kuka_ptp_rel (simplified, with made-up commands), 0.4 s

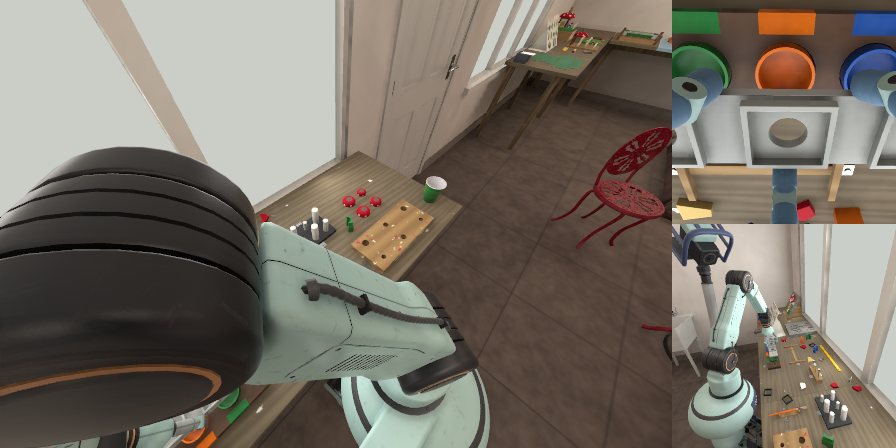R joints -60 29 111 -11 37 9, 225 408 121, 3 1 -100, 50 87 2, 81, tips 0 -49 147, 43 28 147, -39 23 148. Torso joints 298. Base. Camera 24 156 725, 44 -45 -78, -72 -70 0

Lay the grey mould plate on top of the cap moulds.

PTP_REL {A1 0.06, A2 0.75, A3 0.12, A4 -0.22, A5 -0.86, A6 0.21}
GRIP(65.5)
